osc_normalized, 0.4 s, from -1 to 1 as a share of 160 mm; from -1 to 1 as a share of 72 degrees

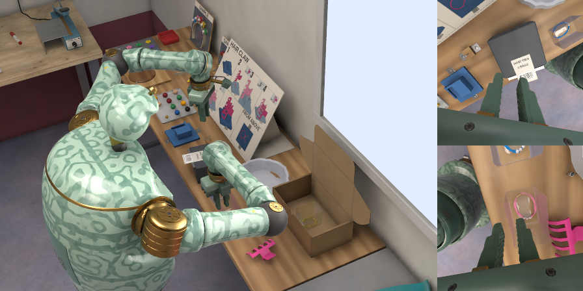R 375 23 73, 0 0 -100, 99 -10 0, 18. L 472 274 231, 0 0 -100, -79 -61 0, 20. Base. Camera -261 -1221 1479, 35 68 -64, 85 -51 -8

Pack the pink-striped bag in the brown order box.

[0.003, 0.001, -0.059, -0.003, 0.001, 0.001, 0.81, 0.000, 0.000, 0.000, 0.000, 0.000, 0.000, 0.64, 0.000, 0.000, 0.000]
